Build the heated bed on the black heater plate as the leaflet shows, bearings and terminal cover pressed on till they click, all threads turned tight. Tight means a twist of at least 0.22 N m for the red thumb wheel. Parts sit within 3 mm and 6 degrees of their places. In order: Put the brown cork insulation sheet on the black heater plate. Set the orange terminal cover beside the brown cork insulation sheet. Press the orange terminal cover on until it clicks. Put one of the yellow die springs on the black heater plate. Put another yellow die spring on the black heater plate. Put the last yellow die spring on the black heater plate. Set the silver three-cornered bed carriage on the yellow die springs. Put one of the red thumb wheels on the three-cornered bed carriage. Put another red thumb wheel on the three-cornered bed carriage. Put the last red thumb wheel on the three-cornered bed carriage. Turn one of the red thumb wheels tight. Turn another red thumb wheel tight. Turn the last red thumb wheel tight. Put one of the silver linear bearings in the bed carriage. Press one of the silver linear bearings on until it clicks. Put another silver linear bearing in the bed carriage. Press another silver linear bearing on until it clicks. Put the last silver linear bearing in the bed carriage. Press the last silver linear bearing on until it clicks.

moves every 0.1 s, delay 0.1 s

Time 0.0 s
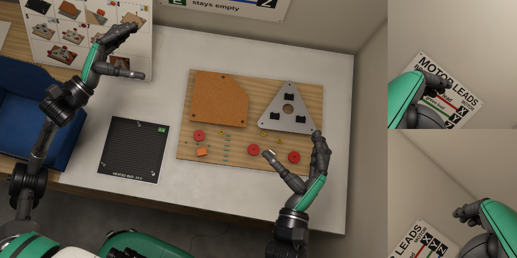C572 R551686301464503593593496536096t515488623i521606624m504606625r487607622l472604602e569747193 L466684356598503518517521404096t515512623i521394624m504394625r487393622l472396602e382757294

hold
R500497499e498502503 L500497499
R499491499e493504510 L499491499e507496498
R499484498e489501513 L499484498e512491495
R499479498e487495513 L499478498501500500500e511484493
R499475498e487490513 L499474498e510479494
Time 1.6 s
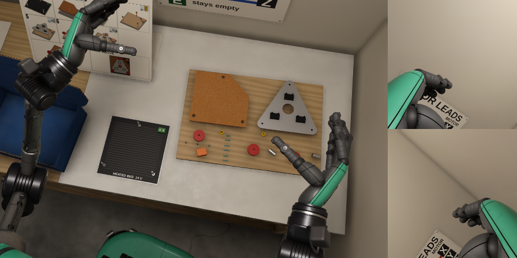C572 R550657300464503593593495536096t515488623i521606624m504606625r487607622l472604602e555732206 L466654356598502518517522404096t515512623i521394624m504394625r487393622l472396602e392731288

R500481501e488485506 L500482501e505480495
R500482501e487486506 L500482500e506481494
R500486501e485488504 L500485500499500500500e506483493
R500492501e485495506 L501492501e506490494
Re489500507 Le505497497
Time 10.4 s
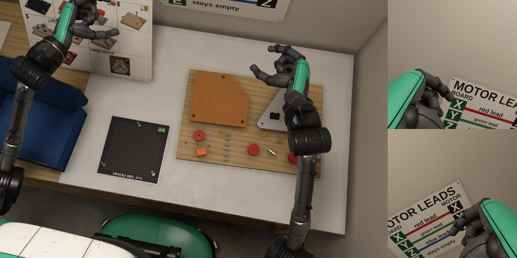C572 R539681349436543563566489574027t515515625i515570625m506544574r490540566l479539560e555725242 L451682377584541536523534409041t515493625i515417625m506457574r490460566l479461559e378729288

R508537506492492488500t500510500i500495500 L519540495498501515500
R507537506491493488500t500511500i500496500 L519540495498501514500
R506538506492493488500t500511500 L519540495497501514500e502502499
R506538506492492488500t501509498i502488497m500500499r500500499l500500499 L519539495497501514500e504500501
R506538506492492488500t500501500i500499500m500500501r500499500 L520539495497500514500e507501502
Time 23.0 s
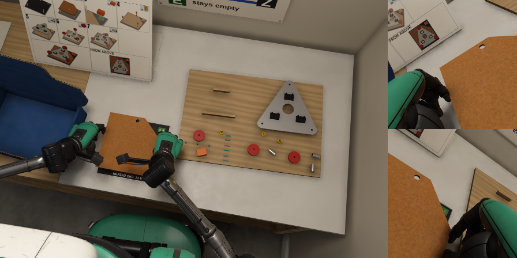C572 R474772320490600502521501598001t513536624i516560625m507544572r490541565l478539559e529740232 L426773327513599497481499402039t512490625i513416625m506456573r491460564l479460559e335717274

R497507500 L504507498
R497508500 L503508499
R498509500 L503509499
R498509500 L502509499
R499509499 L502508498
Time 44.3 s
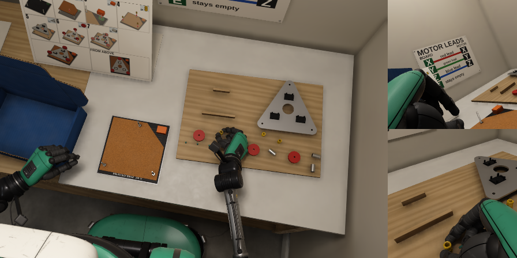C572 R521779337458572555580500560002t515533624i516557626m506543574r490540566l479539559e530738211 L414753309567564537460573445000t515464625i516443625m506456574r490460566l478461560e312690248

Rt501506498i501493497m500500498r500501498l500500498
Rt501507498i501493497m500500497r500500497l501500497
Rt501509497i501492497m500500497
Ri501492498m500500497r500500497l501501498
Rm500500497r500500497l500500498
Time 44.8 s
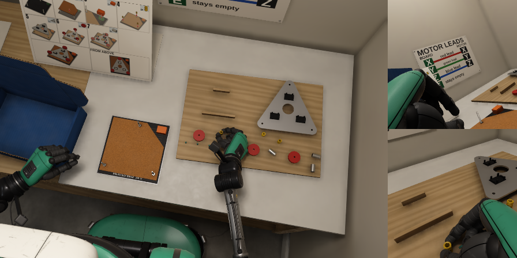C572 R521779337458572555580500560000t515534624i516556625m506544571r490540563l479539556e530738211 L414753309567564537460573445000t515464625i516443625m506456574r490460566l478461560e312690248

Rm500500497l500500498
Rm500500497r500500497l500500498
R500498500
R498488499500499500500m500500497r500501497l500501498
R493477498500497500500
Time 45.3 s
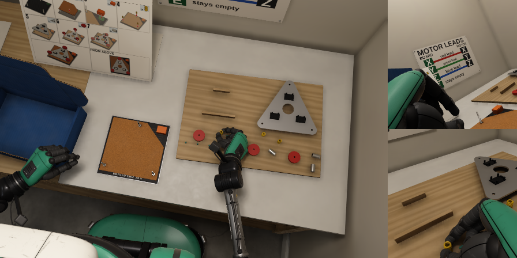C572 R521779337458572555580500560000t515535624i516556626m506544567r491540559l479540554e530738211 L414753309567564537460573445000t515464625i516443625m506456574r490460566l478461560e312690248

R478476494500493500500
R463482489500490500500m500501498r499501499l500501499e508493494
R458489488500488500500e506494495
R459495488500488500500e505496497
R457499488500488500500e502499498
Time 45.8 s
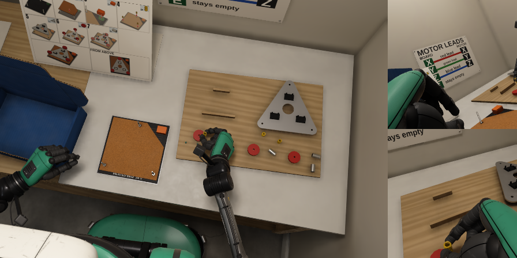C572 R506769332450572548569500572001t515535624i516556626m506545564r490542557l478541552e534735209 L414753309567564537460573445000t515464625i516443625m506456574r490460566l478461560e312690248

R454500487500488500500e499501499
R453499487500487500500
R453499487500487501500
R453500486500488501500
R452500486500488500500
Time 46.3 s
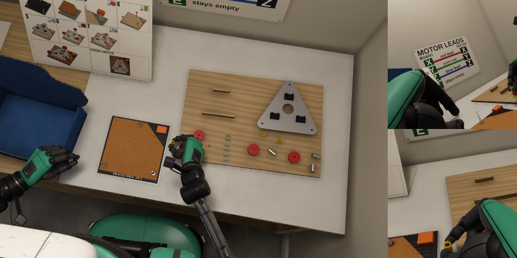C572 R481769325441572536552500586001t515535624i516556626m506545564r490542557l478541552e533736209 L414753309567564537460573445000t515464625i516443625m506456574r490460566l478461560e312690248

R452500487500488500500
R453499487500488500500
R453499486500487501500e494506511
R453500486500487501500e494506512
R453500487500488500500e490508513
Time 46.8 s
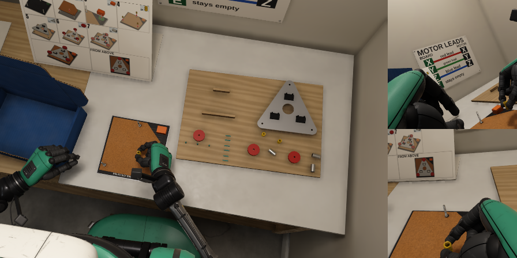C572 R452769316434572520530500596001t515535624i516556626m506545564r490542557l478541552e527741214 L414753309567564537460573445000t515464625i516443625m506456574r490460566l478461560e312690248

R454499488500489500500
R460500489500490500500
R468500491500491500500
R482499494
hold
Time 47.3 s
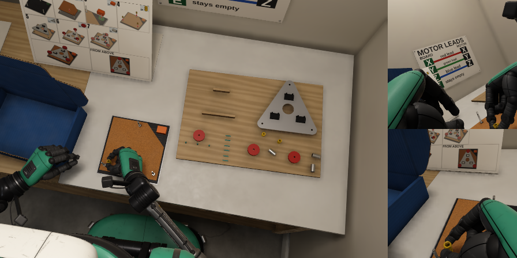C572 R434769311432572510514500599001t515535624i516556626m506545564r490542557l478541552e521744218 L414753309567564537460573445000t515464625i516443625m506456574r490460566l478461560e312690248

hold
hold
R500500500
R497500501i502491497r500501499
R495500501
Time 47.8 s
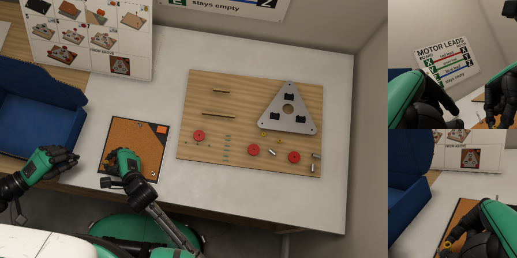C572 R434769310431572510514500599001t515535624i516556626m506545564r490542557l478541552e521744219 L414753309567564537460573445000t515464625i516443625m506456574r490460566l478461560e312690248

R494500501t500507499
R495501501
R495500501
R494500501
R494500501
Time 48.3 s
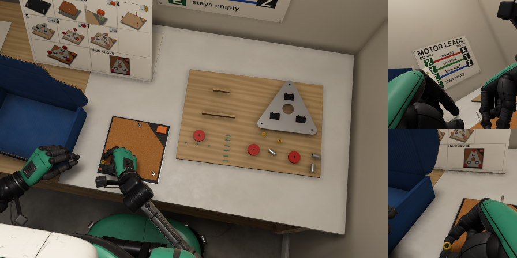C572 R431769311431572510514500599001t514534625i517556626m506545564r490542556l478541551e518745219 L414753309567564537460573445000t515464625i516443625m506456574r490460566l478461560e312690248

R494500500t502508497
R495501500
hold
R499502500
R500502500
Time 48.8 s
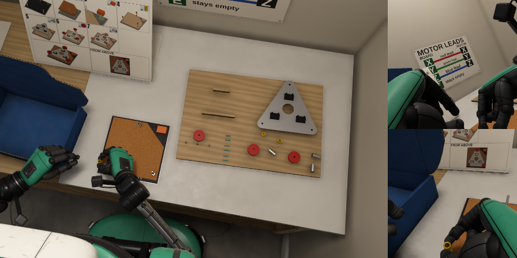C572 R428770311431572510514500599001t515534624i517556626m506545564r490542556l478541551e516746220 L414753309567564537460573445000t515464625i516443625m506456574r490460566l478461560e312690248

R500502500
hold
R500502500
R500503500
R501503500
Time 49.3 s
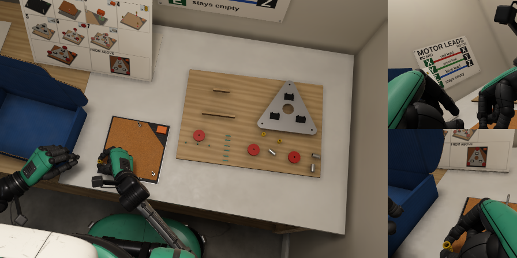C572 R428771311431572510514500599001t516534624i517556626m506545564r490542556l478541551e515746220 L414753309567564537460573445000t515464625i516443625m506456574r490460566l478461560e312690248

R500499500
R500499500
hold
hold
hold
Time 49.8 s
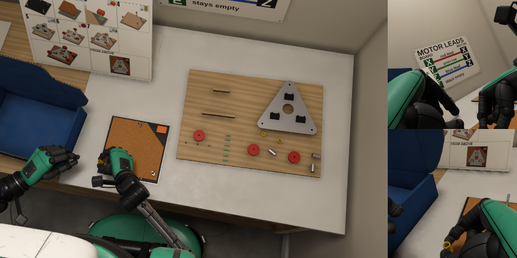C572 R428771311431572510514500599001t515534624i517556626m506545564r490542556l478541551e515746220 L414753309567564537460573445000t515464625i516443625m506456574r490460566l478461560e312690248

hold
R500496500
R500493500
hold
R500498500
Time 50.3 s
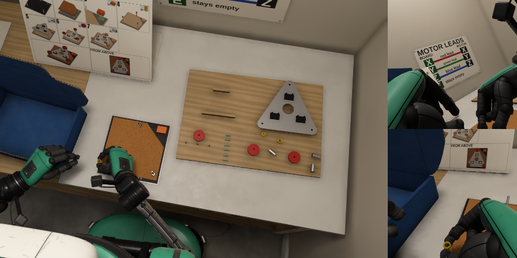C572 R428769311431572510514500599001t515534624i517556626m506545564r490542556l478541551e515746220 L414753309567564537460573445000t515464625i516443625m506456574r490460566l478461560e312690248

hold
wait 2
R501502500
R501503500
R501503500
R500502500
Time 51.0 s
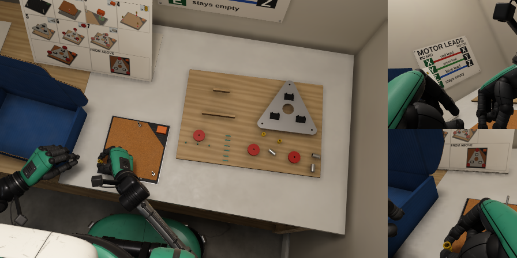C572 R428770311431572510514500599001t515534624i517556626m506545564r490542556l478541551e515746220 L414753309567564537460573445000t515464625i516443625m506456574r490460566l478461560e312690248

R500502500
R500502500
R500502500
R500502500
R500503500
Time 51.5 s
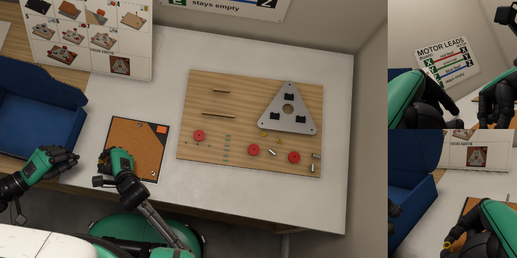C572 R428771311431572510514500599001t515534624i517556626m506545564r490542556l478541551e515746220 L414753309567564537460573445000t515464625i516443625m506456574r490460566l478461560e312690248

R500504500t502508498i500492497
R500505500
R500505500
R500505500
R500505500
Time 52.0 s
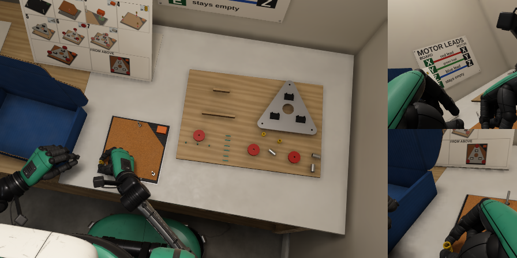C572 R429774311431572510514500599001t516534624i516555626m506545564r490542556l478541551e515746219 L414753309567564537460573445000t515464625i516443625m506456574r490460566l478461560e312690248

R500506500
R500506500
R500505500
R500505500
R500505500
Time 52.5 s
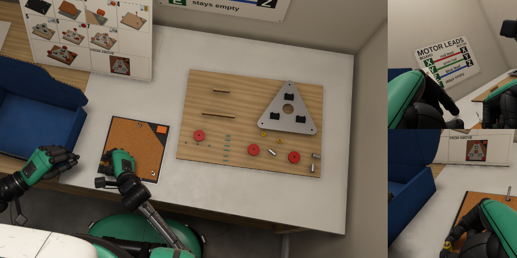C572 R429776311431572510514500599001t516534624i516555626m506545564r490542556l478541551e515746219 L414753309567564537460573445000t515464625i516443625m506456574r490460566l478461560e312690248

R500505500
R500506500
R500505500t501506498i501494498
R500503500t500502499i500498499
Rt500499500i500501500
